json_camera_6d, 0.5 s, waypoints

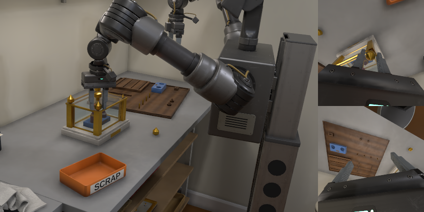R 64 -254 1669, -8 93 34, 23 35 -91, 110. L -215 0 1324, -9 93 35, -91 7 -40, 33. Base. Camera 1423, 8 -93 -35
{"right": {"position": [0.064, -0.254, 1.669], "rotation": [0.970, -0.002, 0.242, 0.227, 0.355, -0.907], "gripper": 0.110}, "left": {"position": [-0.215, 0.000, 1.324], "rotation": [0.399, 0.358, -0.844, -0.913, 0.068, -0.402], "gripper": 0.033}, "base": [0.000, 0.000, 0.000]}

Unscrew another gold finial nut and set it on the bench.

{"right": {"position": [0.064, -0.254, 1.669], "rotation": [0.970, -0.002, 0.242, 0.227, 0.355, -0.907], "gripper": 0.110}, "left": {"position": [-0.214, 0.000, 1.324], "rotation": [-0.627, 0.226, -0.746, -0.775, -0.282, 0.566], "gripper": 0.033}, "base": [0.000, 0.000, 0.000]}
